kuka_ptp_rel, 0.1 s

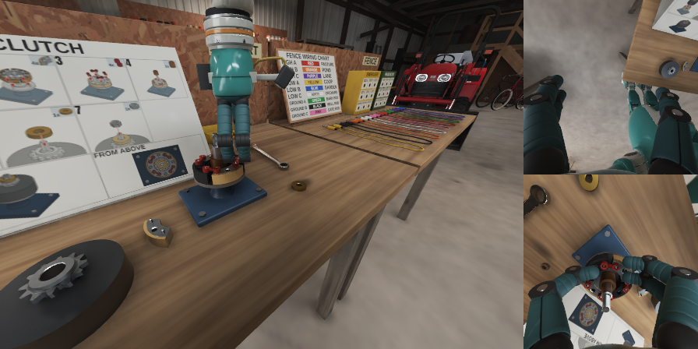R joints 81 75 -69 122 90 -84 -72, 390 -236 91, 0 -1 -100, -74 68 0, 29, tips 0 -24 129, 12 23 131, -12 22 131. L joints 131 80 -88 77 -64 115 -62, 445 356 426, 0 0 -100, 0 -100 0, 126, tips 0 75 145, 12 -74 147, -12 -74 147. Torso joints 473. Base. Head -46 30. Camera 171 -65 210, 60 -62 -50, -72 -70 0

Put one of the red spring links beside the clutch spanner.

R: PTP_REL {A1 -0.44, A2 -0.01, A3 -0.17, A4 -0.12, A5 -0.45, A6 0.35, A7 -0.19}
R: GRIP(28.6)
